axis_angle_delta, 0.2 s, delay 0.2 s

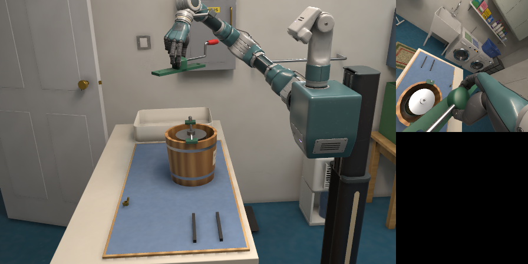R 497 -201 471, 10 -4 -99, 36 93 0, 47, tips 15 16 125, 25 78 125, 7 78 125, -10 42 56, -22 41 51. Base. Camera 482 1147 729, -3 -93 -37, -100 5 -3

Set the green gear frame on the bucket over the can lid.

position: -2.4 1.8 -6.9; rotation: -0.01 0.04 1.00 18.2; gripper: 3.2; thumb: 0.4 4.3 -1.5; index: -0.3 -2.3 -0.5; middle: -0.1 -2.2 -0.7; ring: 0.0 0.0 0.0; little: 0.0 0.0 0.0
base: 0.0 0.0 0.0
